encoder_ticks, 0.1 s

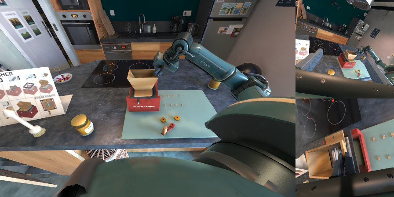R joints 53 64 -35 114 -111 84 70, 508 -308 216, 54 14 -83, -41 -82 -41, 5. L joints 19 61 48 106 -54 86 -8, 343 390 476, 58 -81 -7, -78 -58 22, 110. Torso joints 495. Base. Head -28 44. Camera 102 -39 497, 63 -34 -70, -47 -88 0
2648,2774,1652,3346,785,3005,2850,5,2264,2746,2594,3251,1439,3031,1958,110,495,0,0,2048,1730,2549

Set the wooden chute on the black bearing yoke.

2633,2780,1652,3349,781,2989,2850,1,2264,2746,2594,3251,1439,3032,1958,110,495,0,0,2048,1730,2549
